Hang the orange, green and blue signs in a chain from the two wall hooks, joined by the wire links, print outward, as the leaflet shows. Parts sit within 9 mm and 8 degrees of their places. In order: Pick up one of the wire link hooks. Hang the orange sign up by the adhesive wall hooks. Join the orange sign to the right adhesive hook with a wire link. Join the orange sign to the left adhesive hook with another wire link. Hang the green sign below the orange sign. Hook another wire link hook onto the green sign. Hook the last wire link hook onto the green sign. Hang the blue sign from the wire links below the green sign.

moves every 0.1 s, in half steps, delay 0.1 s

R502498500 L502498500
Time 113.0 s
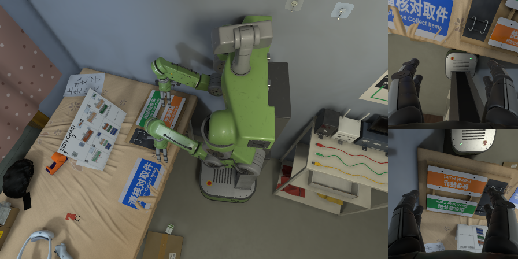C564 R441797449500600500488500401126t518426647i518574647m482574647r482426647e513760437 L440797365500600500512500599126t518574647i518426647m482426647r482574647e507760338

E508496
E528487
R502500498 L502500498 E559474
E592459
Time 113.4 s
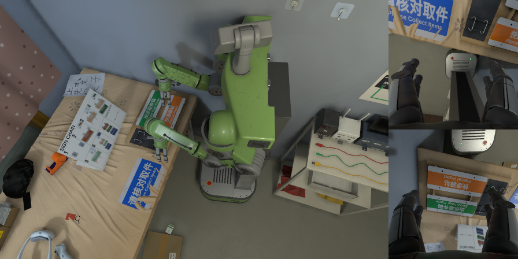C564 R441797449500600500488500401126t518426647i518574647m482574647r482426647e513760437 L440797365500600500512500599126t518574647i518426647m482426647r482574647e507760338

E621446
E642436
E654431
E656430
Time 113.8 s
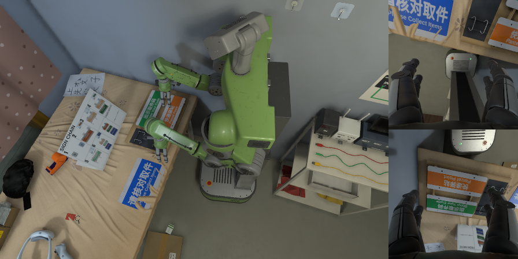C564 R441797449500600500488500401126t518426647i518574647m482574647r482426647e513760437 L440797365500600500512500599126t518574647i518426647m482426647r482574647e507760338

E647434
E628442
E601455
E566470
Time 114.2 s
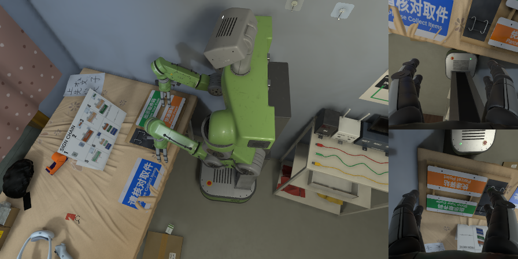C564 R441797449500600500488500401126t518426647i518574647m482574647r482426647e513760437 L440797365500600500512500599126t518574647i518426647m482426647r482574647e507760338

hold
hold
hold
hold
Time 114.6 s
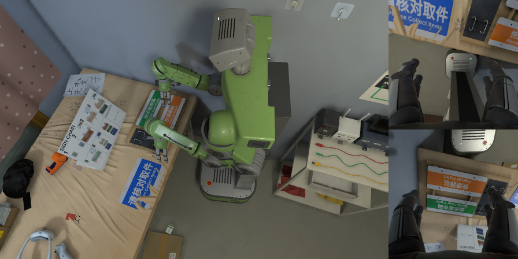C564 R441797449500600500488500401126t518426647i518574647m482574647r482426647e513760437 L440797365500600500512500599126t518574647i518426647m482426647r482574647e507760338

hold
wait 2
B501504496
B502516486
B504531473
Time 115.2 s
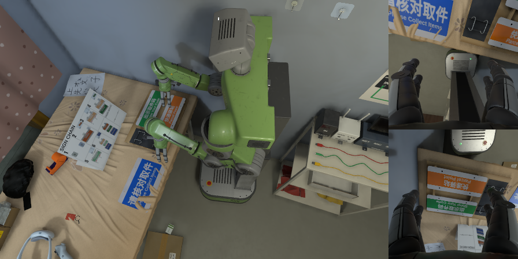C564 R442797449500600499485499401126t518426647i518574647m482574647r482426647e513760435 L439797365500600499515501599126t518574647i518426647m482426647r482574647e506760336

B506543462
B509550455
B509552453
B508549457
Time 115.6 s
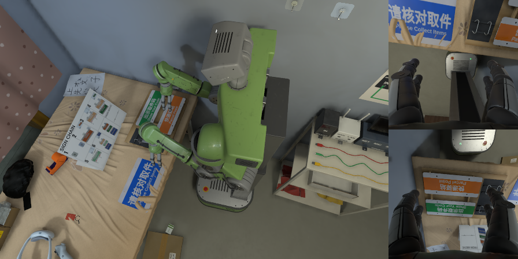C564 R444796439500600500474500403126t518426647i518574647m482574647r482426647e513760418 L432797356500600500526500597126t518574647i518426647m482426647r482574647e494760321

B506540465
B504527476
B502511489
hold
